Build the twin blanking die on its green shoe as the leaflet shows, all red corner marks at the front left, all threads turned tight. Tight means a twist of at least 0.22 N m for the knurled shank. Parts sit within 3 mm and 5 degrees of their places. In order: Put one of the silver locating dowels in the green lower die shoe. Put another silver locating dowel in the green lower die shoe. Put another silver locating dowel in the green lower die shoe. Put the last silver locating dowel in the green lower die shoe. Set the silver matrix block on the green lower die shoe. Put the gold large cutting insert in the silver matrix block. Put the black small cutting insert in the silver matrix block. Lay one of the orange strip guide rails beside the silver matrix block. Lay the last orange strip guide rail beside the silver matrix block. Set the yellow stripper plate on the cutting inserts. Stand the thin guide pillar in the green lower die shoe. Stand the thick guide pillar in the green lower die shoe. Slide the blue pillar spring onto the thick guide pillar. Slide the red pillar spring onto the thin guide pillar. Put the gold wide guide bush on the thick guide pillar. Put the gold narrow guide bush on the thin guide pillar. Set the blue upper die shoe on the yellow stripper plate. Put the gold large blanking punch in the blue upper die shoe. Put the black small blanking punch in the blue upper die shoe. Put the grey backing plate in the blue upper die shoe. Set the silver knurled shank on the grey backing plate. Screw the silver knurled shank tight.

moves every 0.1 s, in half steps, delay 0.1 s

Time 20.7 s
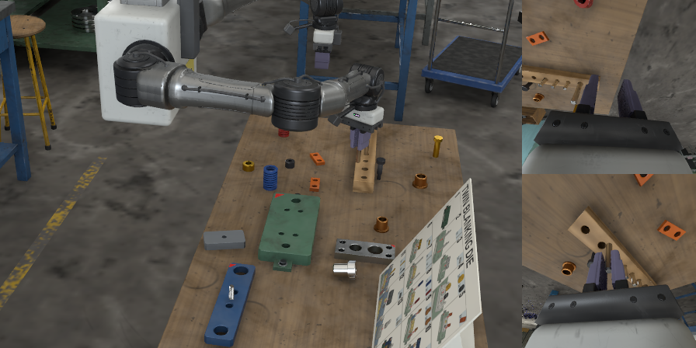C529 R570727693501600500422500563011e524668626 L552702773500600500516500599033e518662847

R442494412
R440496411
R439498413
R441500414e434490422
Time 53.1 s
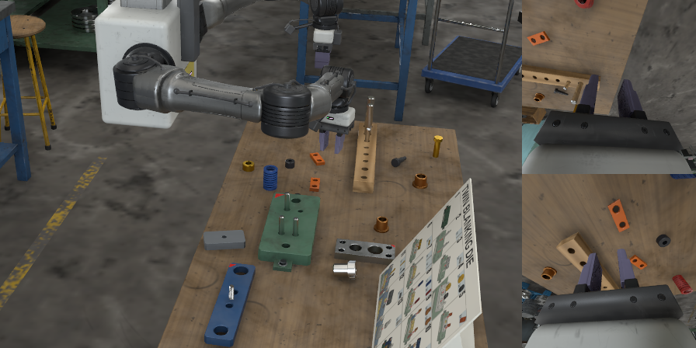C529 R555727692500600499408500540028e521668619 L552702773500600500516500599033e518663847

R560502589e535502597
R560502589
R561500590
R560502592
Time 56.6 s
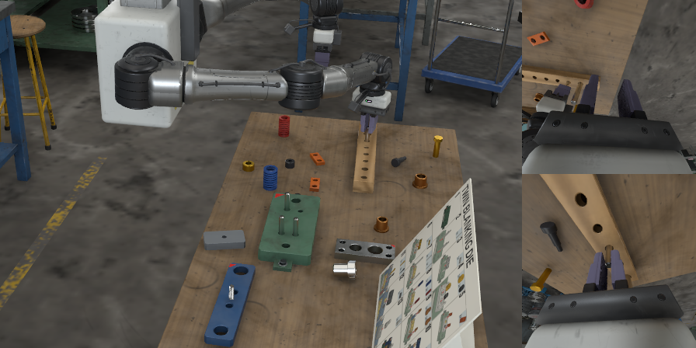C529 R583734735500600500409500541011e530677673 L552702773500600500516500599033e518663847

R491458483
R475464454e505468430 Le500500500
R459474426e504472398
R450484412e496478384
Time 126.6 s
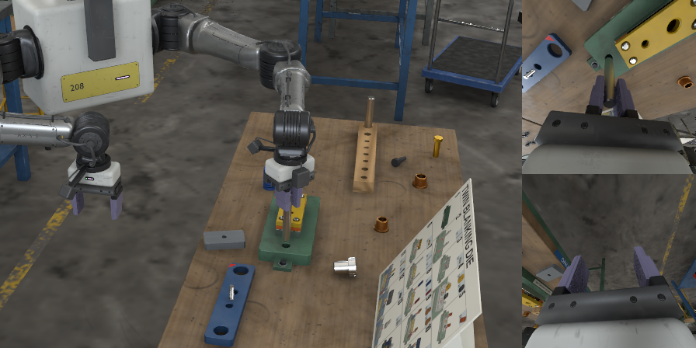C529 R422720598500600500401500517072e341664594 L522719607500600500581500559017e519670688

hold
L502510501
L502520501498498499500
L502522501
L500514500
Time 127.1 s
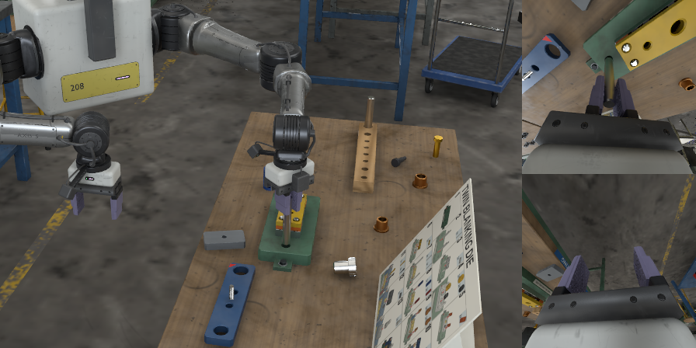C529 R422720598500600500401500517072e341664594 L522721607500600500581500559017e519671688

L500516500
L500522500
L500524500
L500520500
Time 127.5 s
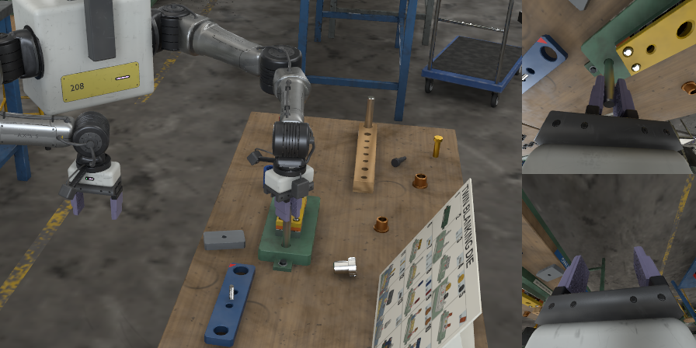C529 R422720598500600500401500517072e341664594 L522726607500600499581500559017e519673689

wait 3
L500500500500500500510
L500500500500500500509
hold
hold
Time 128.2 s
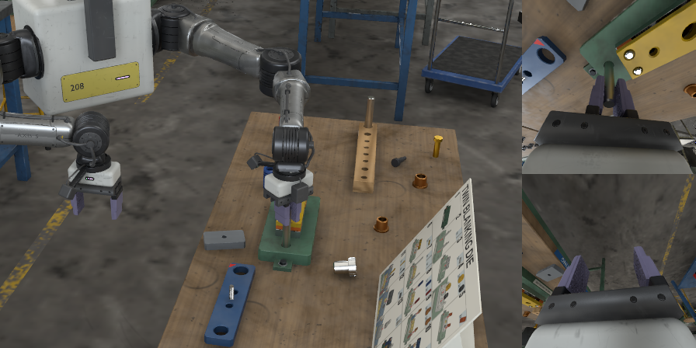C529 R422720598500600500401500517072e341664594 L522728607501600499581500559017e519675688

hold
hold
L500494500
L500482500e502486501
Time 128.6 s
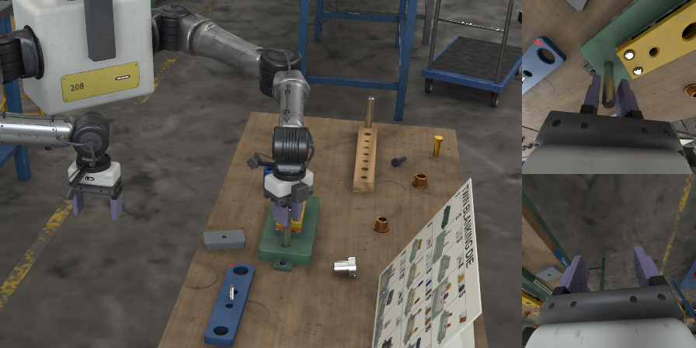C529 R422720598500600500401500517072e341664594 L522728607501600499581500559026e519675688

L501468498e502474501
L501454498
L509452520500500500511
L523460557
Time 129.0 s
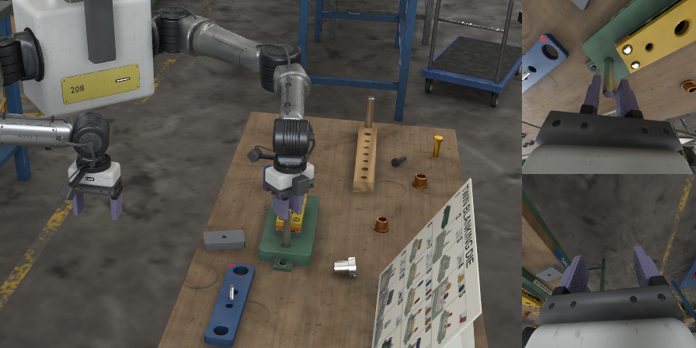C529 R422720598500600501401500517072e341665594 L523722607501600499581500559026e519671688

L538474590
L544484602
L544490602
L542492601
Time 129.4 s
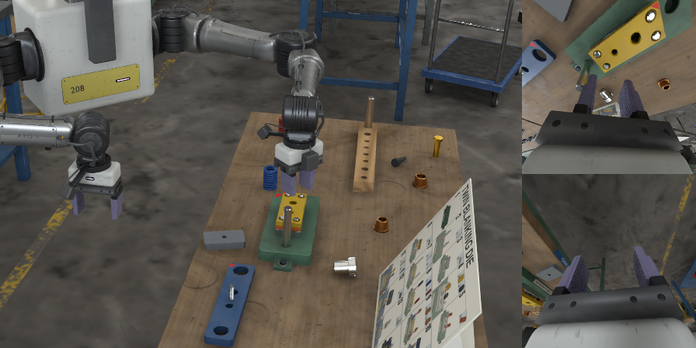C529 R422720598500600501401500517072e341665594 L529715622501600499580500559037e530667704

L544492602e542494601
L546494603502500501500e535492600
L544494602e528494599
L542498601e522500597
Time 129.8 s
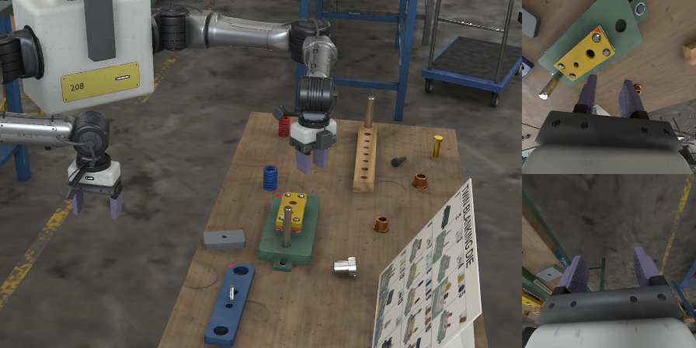C529 R422720598500600500401500517072e341664594 L538713643501600499581500559037e539666725

L542496601e515498599
L542494601
L542496601
L542494601
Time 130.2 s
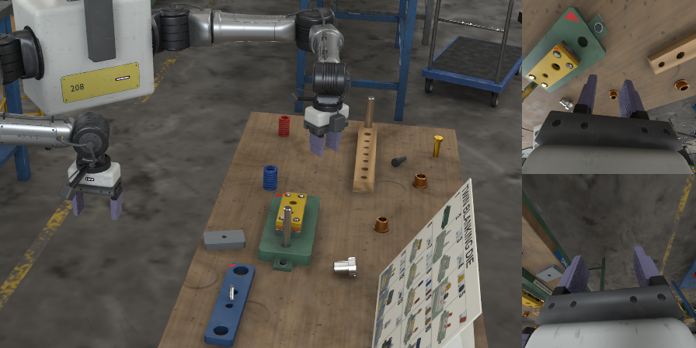C529 R422721598500600501401499517072e341665594 L547713664501600499581500559037e543666746

L542498601
L542498601
L542498601
L544498599
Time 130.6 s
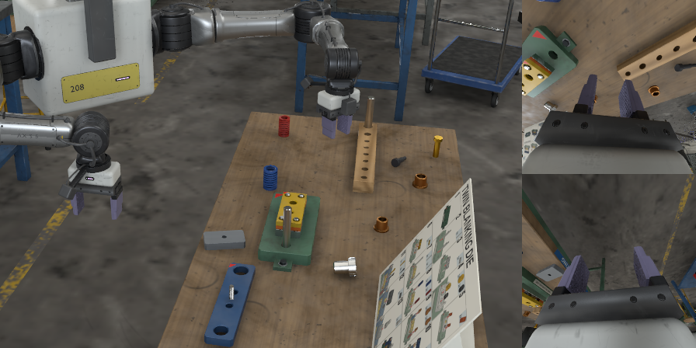C529 R422720598500600500401500517072e341664594 L556712686500600499581500559037e542668766

L545498600
L544498599
L542498601
L542500601
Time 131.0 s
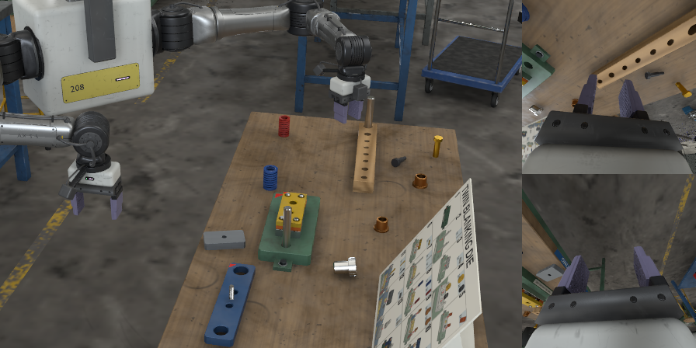C529 R422720598500600500401500517072e341664594 L565712707500600499581500559037e537669784

L542500601
L542500601502500501500
L542500601
L544502602
